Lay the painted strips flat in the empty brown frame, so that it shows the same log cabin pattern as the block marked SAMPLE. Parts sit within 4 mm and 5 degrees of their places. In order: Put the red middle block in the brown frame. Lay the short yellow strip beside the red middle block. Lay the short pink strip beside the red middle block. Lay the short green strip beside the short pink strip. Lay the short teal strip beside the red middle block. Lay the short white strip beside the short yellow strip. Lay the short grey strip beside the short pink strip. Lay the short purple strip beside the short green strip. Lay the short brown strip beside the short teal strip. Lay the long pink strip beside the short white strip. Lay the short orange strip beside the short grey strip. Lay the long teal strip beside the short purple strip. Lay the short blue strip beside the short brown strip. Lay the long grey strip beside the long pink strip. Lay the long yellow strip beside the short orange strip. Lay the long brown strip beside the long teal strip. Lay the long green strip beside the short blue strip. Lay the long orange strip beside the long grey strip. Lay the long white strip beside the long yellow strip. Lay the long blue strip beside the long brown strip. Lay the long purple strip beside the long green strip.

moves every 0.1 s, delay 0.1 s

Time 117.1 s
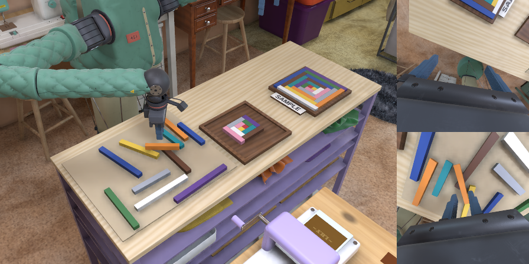C542 R465726493500600500499500400026e338667491 L569677635500600500437500422110e575664754

R500510500500500500503
R500520498500499500500
R500522498
R500518499500499499500e505502498
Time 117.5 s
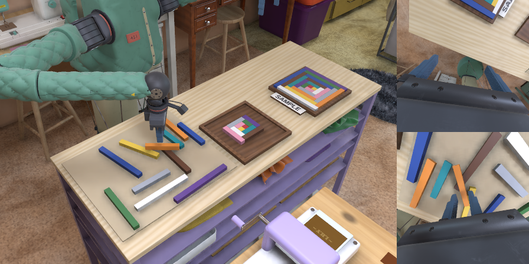C542 R465730493500600500499500400029e339668490 L569677635500600500437500422110e575664754

R500513500e506501498
R500508501
R499504500
R499502498
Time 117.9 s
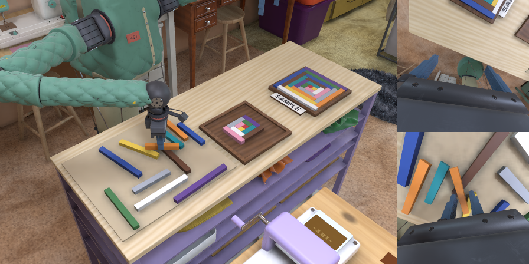C542 R466736492500600500500500400029e339670490 L569677635500600500437500422110e575664754

R500498497
R500495497
R499494496
R499495494
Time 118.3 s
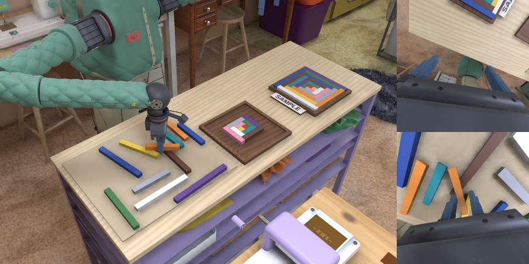C542 R466737491501600500500500400029e339670490 L569677635500600500437500422110e575664754

R499497493
R499498493
R500498493
R500498494
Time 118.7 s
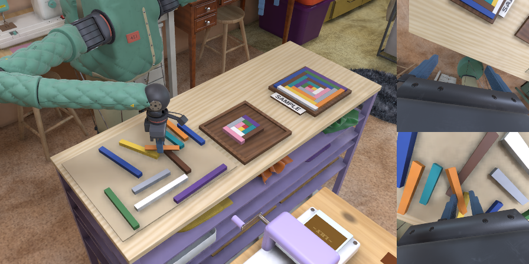C542 R465736488501600500500500400029e339670490 L569677635500600500437500422110e575664754

R499494499
R499487503
R500482506
R500480507e507489501
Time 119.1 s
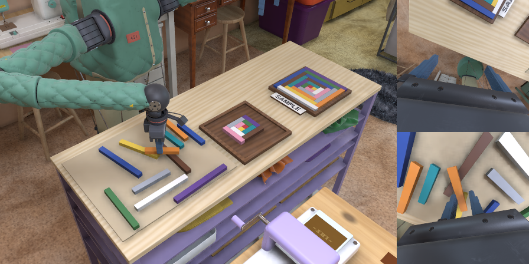C542 R465735486500600500500500400029e338670490 L569677635500600500437500422110e575664754

R500482506e508492500
R500485505e507496499
Re506497499
R499497502
